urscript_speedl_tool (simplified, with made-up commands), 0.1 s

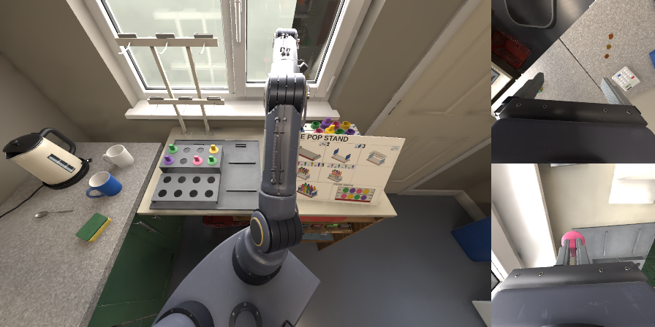R 136 415 675, 0 100 0, 0 0 -100, 11. L -590 368 -137, 0 100 0, -71 0 -70, 110. Base. Head -45 53. Camera 689, 0 80 61, 100 0 0

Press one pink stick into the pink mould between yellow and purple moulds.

right: speedl(in_tool([-0.007, 0.003, -0.004, 0.00, 0.00, 0.00]), a=5)
right: rq_move(255)
left: speedl(in_tool([-0.003, 0.008, 0.004, 0.00, 0.00, 0.00]), a=5)
left: rq_move(0)
set_base([-0.072, -0.072, 0.00])
set_head([0.00, 0.00])
